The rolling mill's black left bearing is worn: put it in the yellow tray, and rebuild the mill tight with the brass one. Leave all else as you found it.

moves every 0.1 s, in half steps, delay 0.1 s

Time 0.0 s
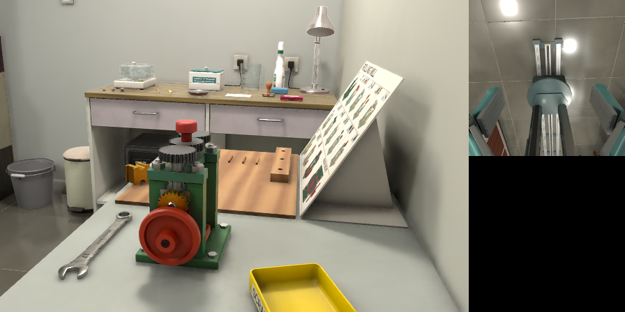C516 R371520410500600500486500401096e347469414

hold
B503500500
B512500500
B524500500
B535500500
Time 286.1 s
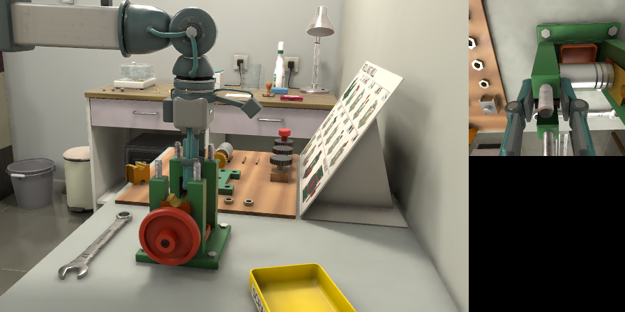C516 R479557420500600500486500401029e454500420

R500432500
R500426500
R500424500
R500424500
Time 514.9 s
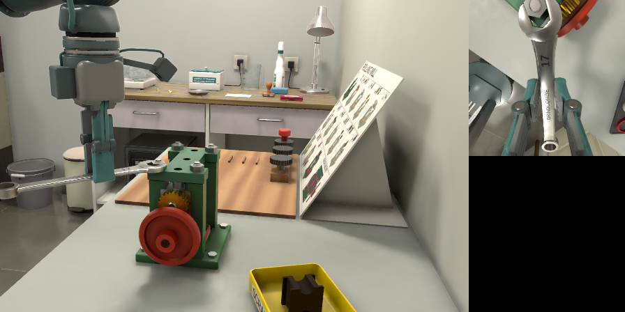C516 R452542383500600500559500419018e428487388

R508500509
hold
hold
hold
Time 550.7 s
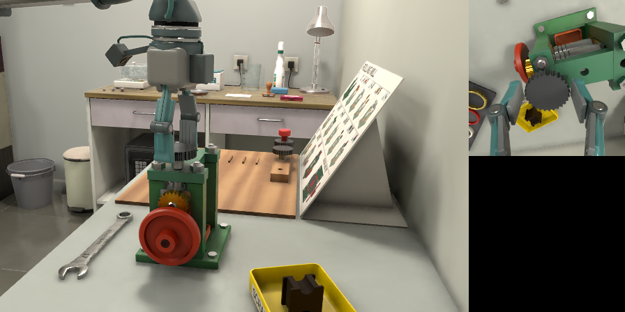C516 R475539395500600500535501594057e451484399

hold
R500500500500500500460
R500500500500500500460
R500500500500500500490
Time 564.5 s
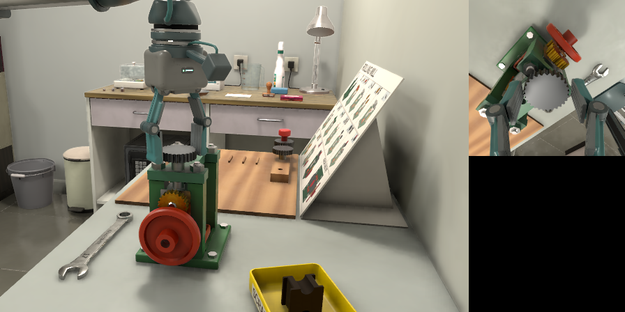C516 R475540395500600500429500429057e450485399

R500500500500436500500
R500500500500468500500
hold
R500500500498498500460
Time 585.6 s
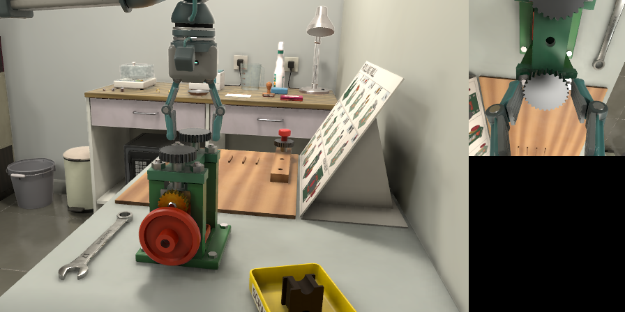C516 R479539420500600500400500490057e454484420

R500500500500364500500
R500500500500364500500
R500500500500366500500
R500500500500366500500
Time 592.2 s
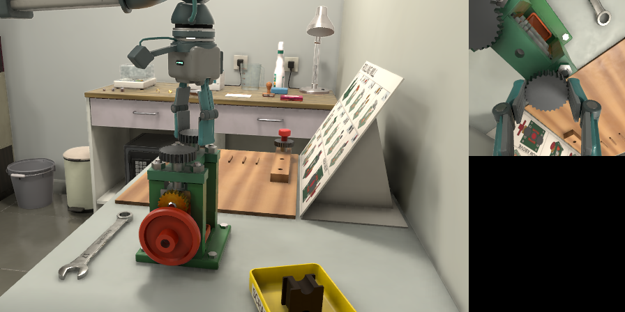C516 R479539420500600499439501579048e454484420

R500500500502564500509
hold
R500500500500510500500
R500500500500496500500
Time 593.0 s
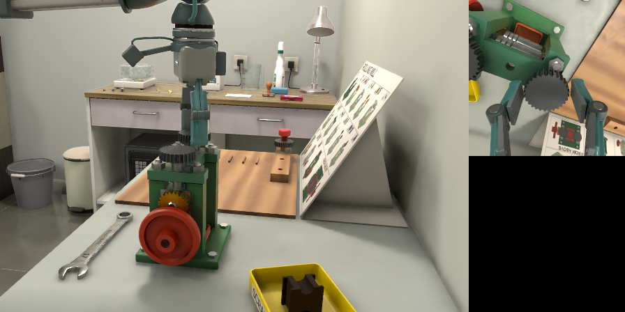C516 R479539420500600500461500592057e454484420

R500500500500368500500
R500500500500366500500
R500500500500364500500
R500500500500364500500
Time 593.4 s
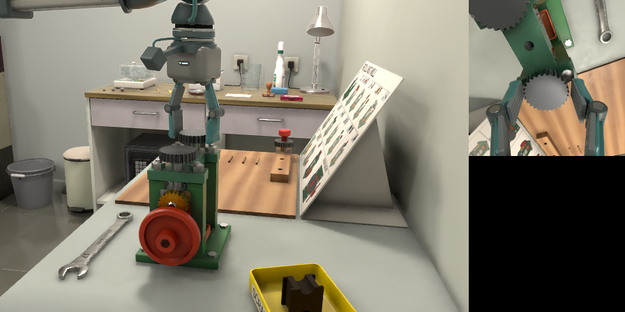C516 R479539420500600500408500539057e454484420

R500500500500366500500
R500500500500366500500
R500500500500366500500
R500500500500366500500
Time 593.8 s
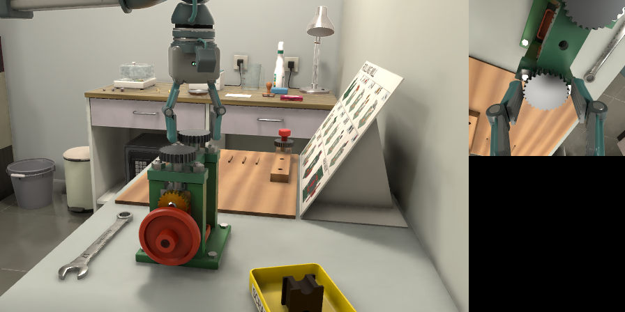C516 R479539420500600500408500461057e454484420

R500500500500366500500
R500500500500366500500
R500500500500364500500
R500500500500364500500
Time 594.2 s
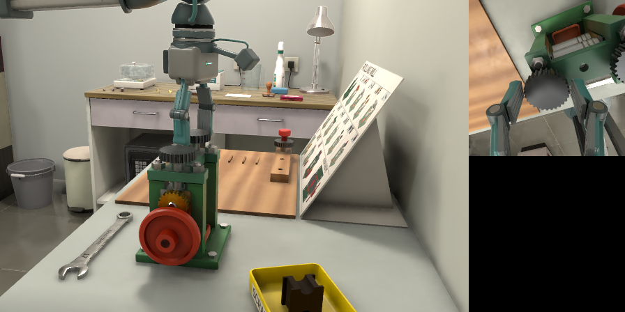C516 R479539420500600500464500407057e454484420

R500500500500364500500
R500500500500366500500
R500500500500366500500
R500500500500366500500
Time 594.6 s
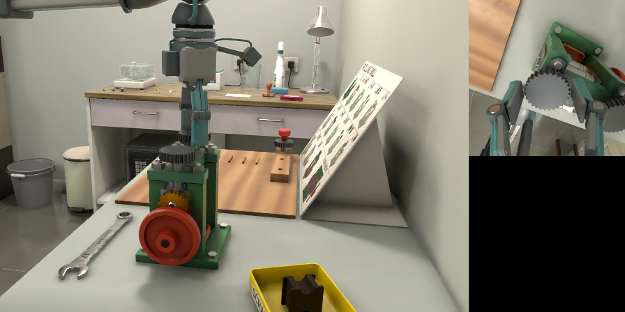C516 R479539420500600500543500410057e454484420

R500500500500366500500
R500500500500366500500
R500500500500366500500
R500500500500366500500
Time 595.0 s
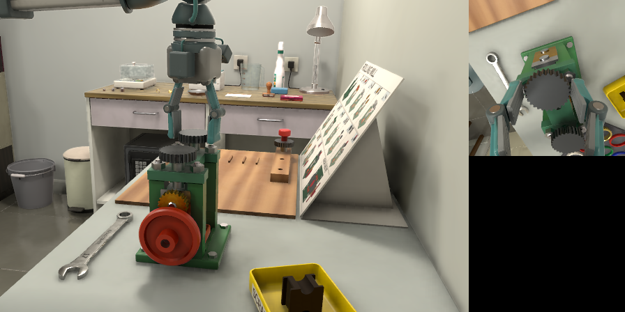C516 R479539420500600500595500468057e454484420

R500500500500364500500
R500500500500364500500
R500500500500364500500
R500500500500368500500
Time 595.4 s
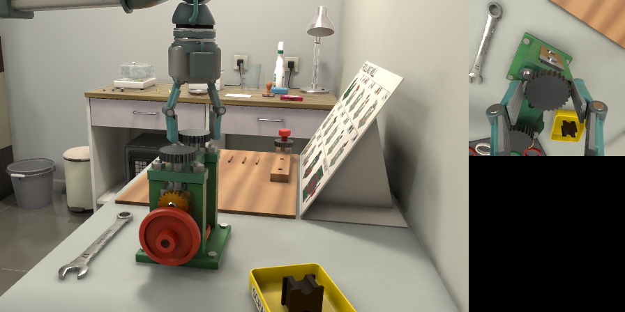C516 R479539420500600500588501547057e454484420

R500500500500382500500
R500500500500402500500
R500500500502436500500
hold
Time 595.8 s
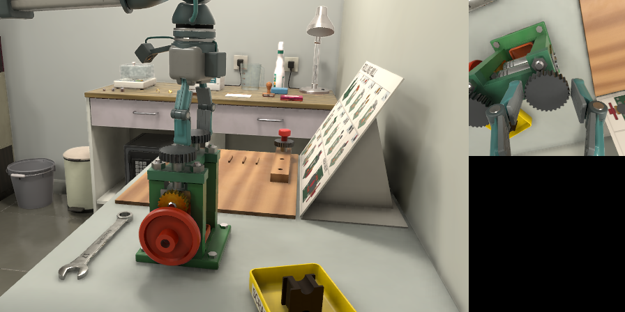C516 R479539420500600500535501594057e454484420

hold
R500500500500498500460
R500500500500500500460
R500500500500500500460
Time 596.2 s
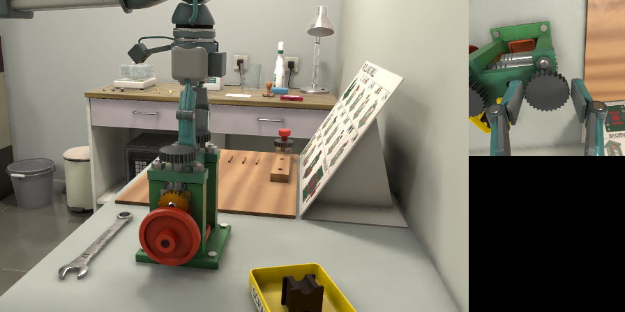C516 R479539420500600500522500598057e454484420

R500500500500500500460
R500500500500500500490
R500500500500500500490
R500500500500500500490
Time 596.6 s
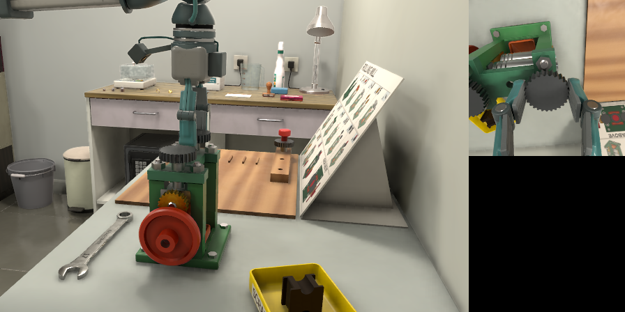C516 R479539420500600500522500598048e454484420

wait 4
R500500500500540500500
R500500500500582500500
R500500500500616500500
R500500500500628500500
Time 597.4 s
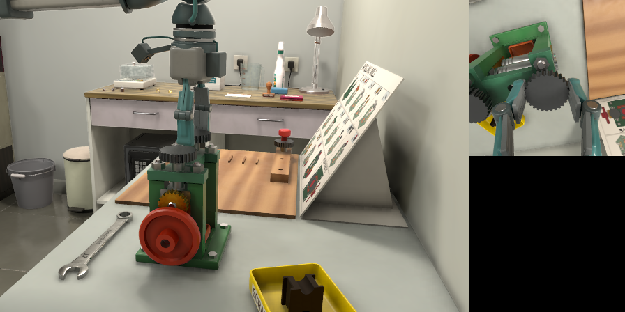C516 R479539420500600500540500591048e454484420

R500500500500632500500
R500500498500634500500
R500500498500634500500
R500500498500636500500
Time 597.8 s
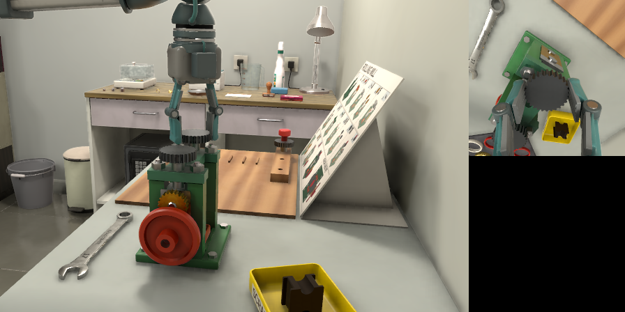C516 R479539420500600500593500537048e454484420

R500500498500636500500
R500500498500636500500
R500500498500634500500
R498500498500634500500
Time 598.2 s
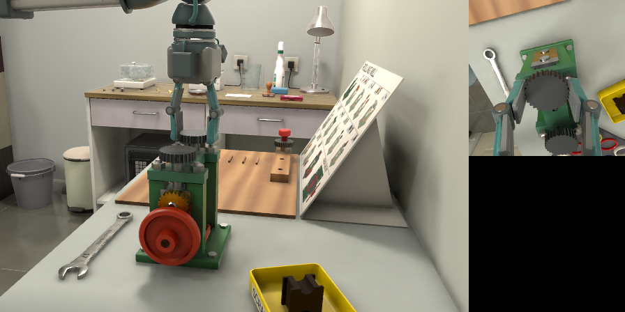C516 R479539420500600500591500458048e454484420

R498500498500634500500
R498500498500636500500
R498500498500636500500
R498500498500634502500
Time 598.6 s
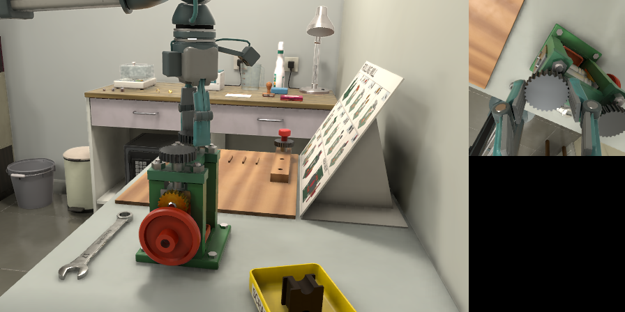C516 R479539420500600500533500406048e454484420

R498500500500634502500
R498500500500634500500
R498500500500636500500
R498500500500636500500
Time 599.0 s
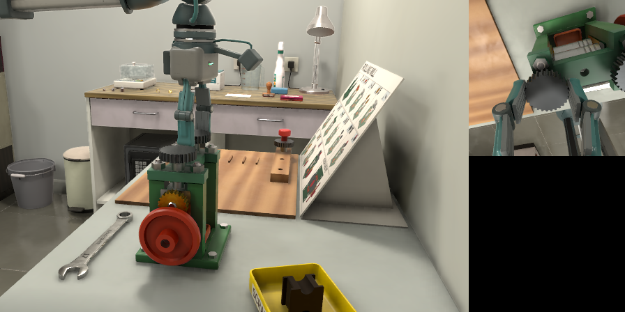C516 R479539420500600500455500411048e454484420

R498500500500634500500
R498500500500634500500
R498500500500634500500
R498500500500636500500
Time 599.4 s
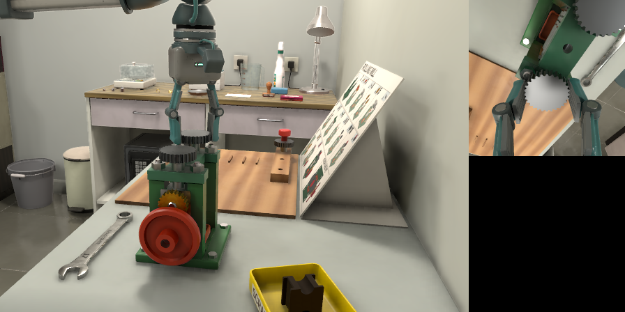C516 R479539420500600500404500471048e454485420

R498500502500636500500
R500500502500634500500
R500500502500634500500
R500500500500632500500
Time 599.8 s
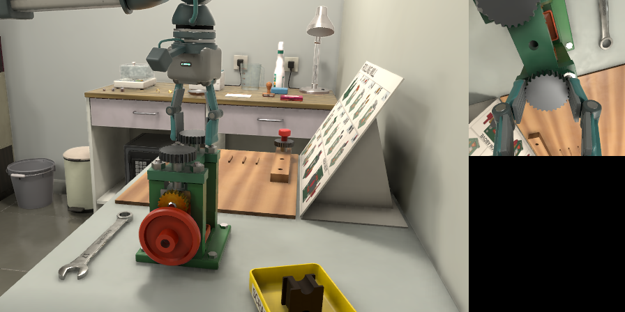C516 R479540420500600500413500549048e454485420

R500500500500620500500
R500500500500600500510
R500500500500564500509
hold
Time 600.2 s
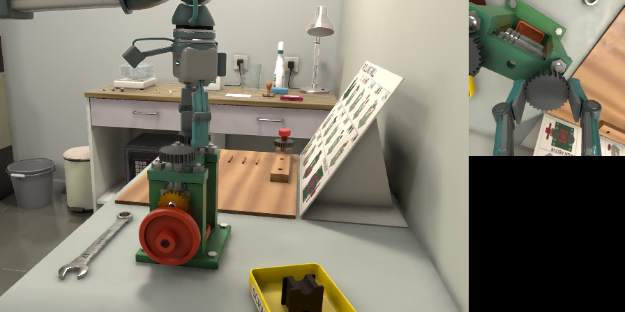C516 R479540420500600500467500594048e454485420

hold
R500500500500496500500
R500500500500460500500
R500500500500420500500
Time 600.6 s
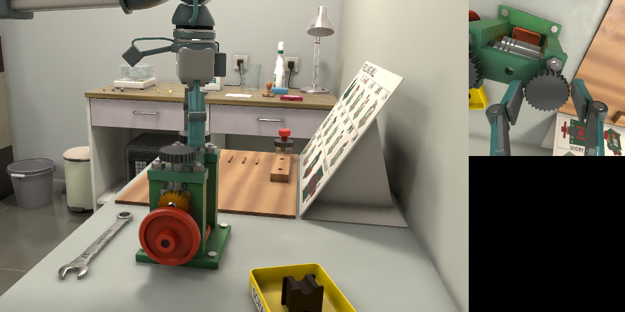C516 R479540420500600500480500598057e454485420

R500500500500388500500
R500500500500374500500
R500500500500368500500
R500500500500366500500
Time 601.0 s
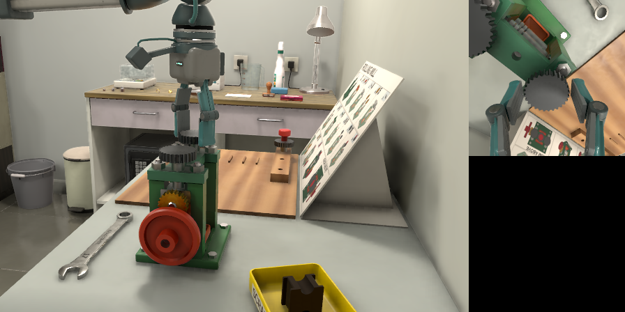C516 R479540420500600500431500572057e454485420

R500500500500364500500
R500500500500364500500
R500500500500366500500
R500500500500366500500
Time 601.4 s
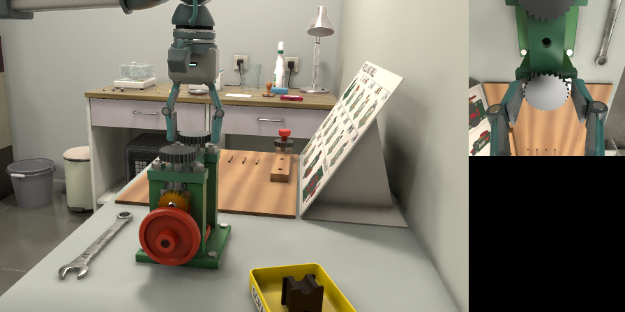C516 R479540420500600500400500500057e454485420

R500500500500366500500
R500500500500368500500
R500500500500380500500
R500500500500400500500
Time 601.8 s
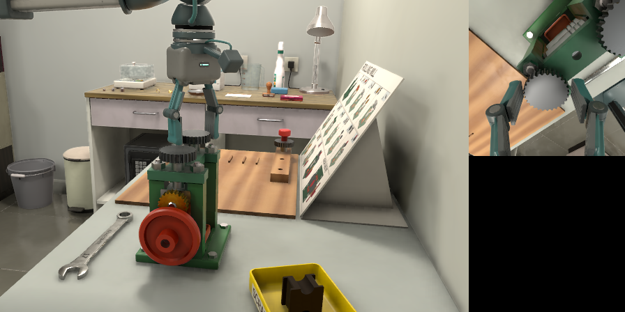C516 R479540420500600500431500428057e454485420

R500500500500436500500
hold
R500500500500490500500
R500500500500498500460
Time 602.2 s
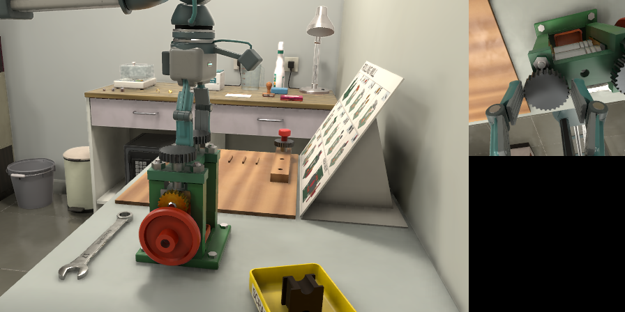C516 R479540420500600500469500405057e454485420

R500500500500500500460
R500500500500500500460
R500500500500500500460
R500500500500500500460
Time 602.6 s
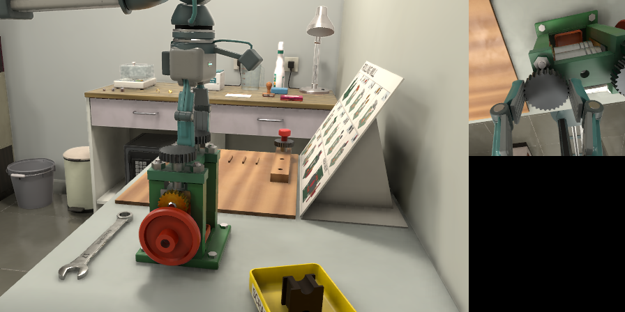C516 R479540420500600500470500404049e454485420

R500500500500500500490
R500500500500500500490
R500500500500500500490
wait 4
R500500500500540500500
R500500500500582500500
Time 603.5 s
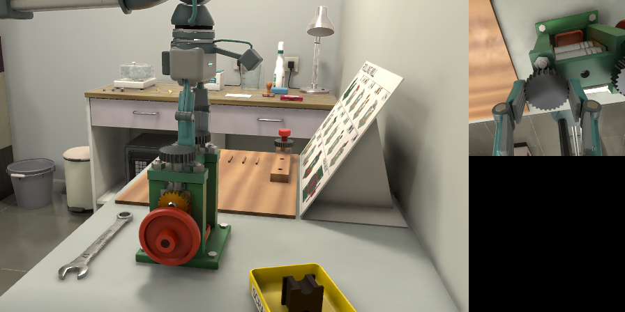C516 R479540420500600500471500404048e454485420

R500500500500614500500
R500502500500626500500
R500502500500632500500
R500502498500632500500
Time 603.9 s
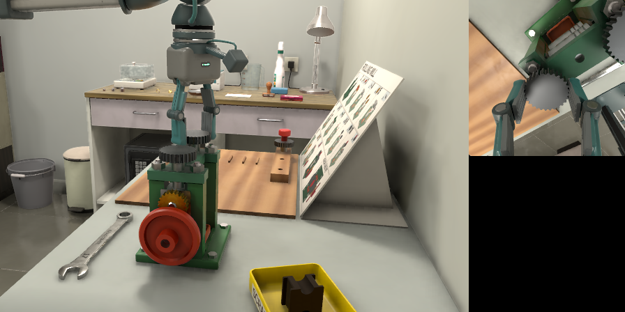C516 R479540420500600500424500435048e454485420

R500502498500618500500
R500502498500602500500
R500500498500584500500
R500500498500572500500
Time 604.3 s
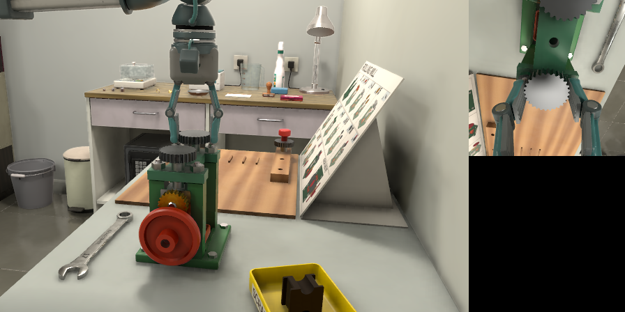C516 R479540420500600500400500501048e454485420

R500500498500562500500
R500500498500554500500
R500500498500546500500
R498500498500538500500
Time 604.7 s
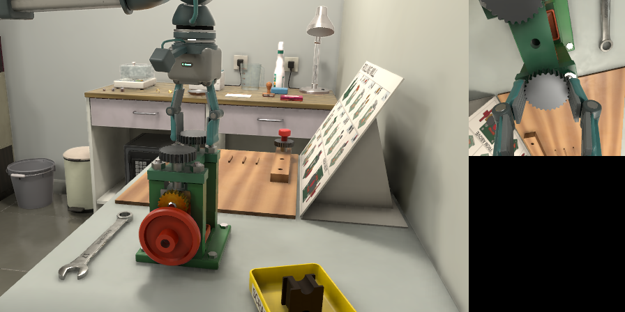C516 R479540420500600500408500539049e454485420

R500500500
R500500500500514500500
hold
hold
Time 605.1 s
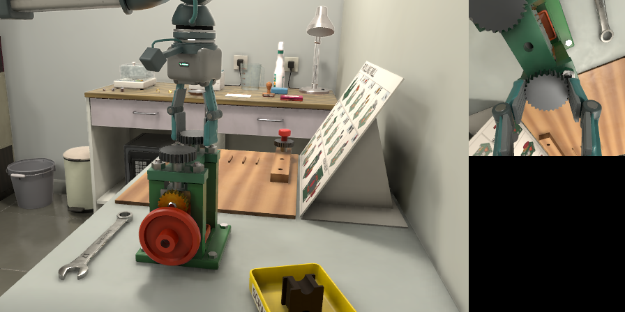C516 R479540420500600500414500551048e454485420

hold
R500500500500506500511
hold
hold
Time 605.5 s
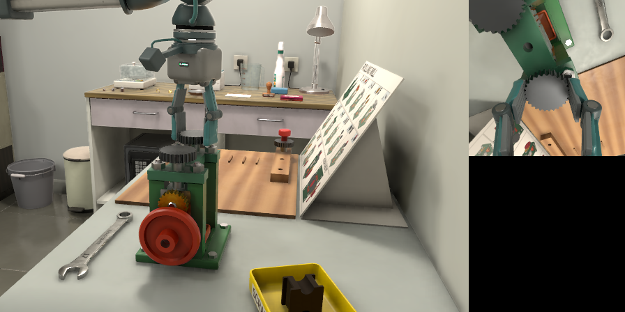C516 R479540420500600500415500553052e454485420

hold
hold
hold
R500486500
R501470504500498500500
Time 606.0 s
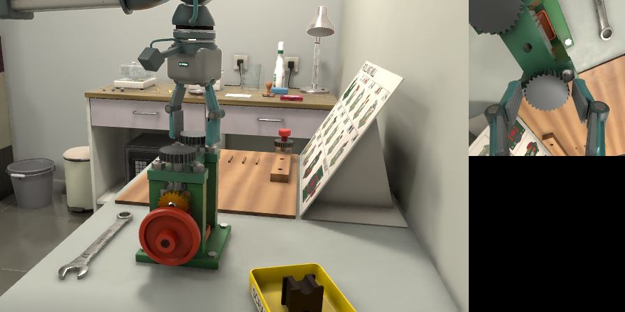C516 R479540420500600500416500554059e454485420

R510454522500488500500
R521452547500476500497
R535470577500460500500
R546494599500448500500
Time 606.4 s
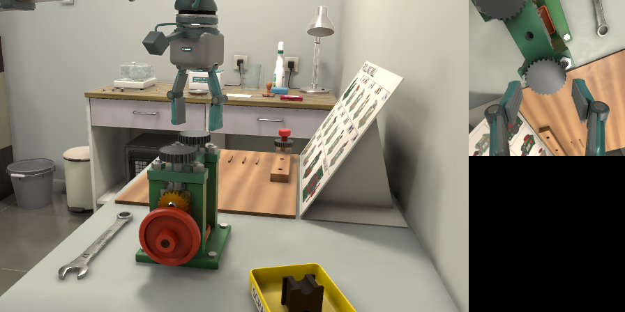C516 R480533423500600500413500549059e455479423

R550516612500442500500
R553524618500440500500
R553526618500438500500
R553526618502438500497
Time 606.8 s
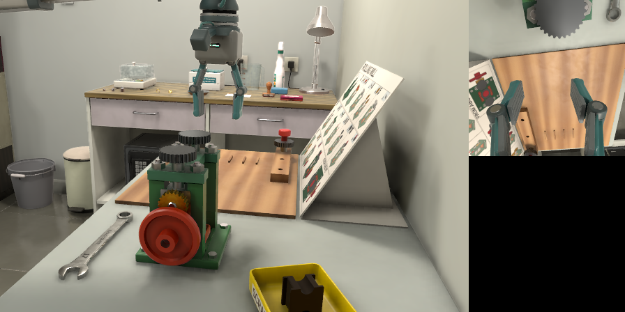C516 R489534441500600499402500518056e464480439

R553526616502438500500
R553526616502440500496
R553524616500440500500
R553524618500440500500
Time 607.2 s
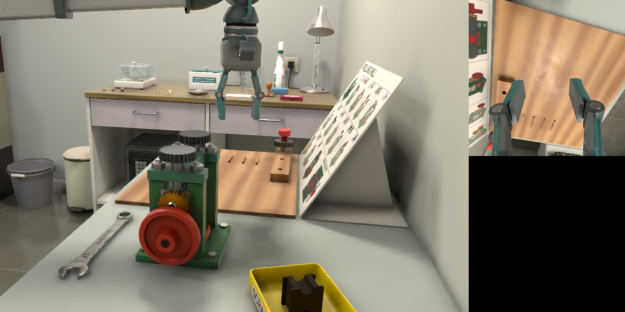C516 R498538462500600500402500481052e473483457

R553526618500438500500
R553526618500438500500
R553526616500438500500
R553526616502440500496
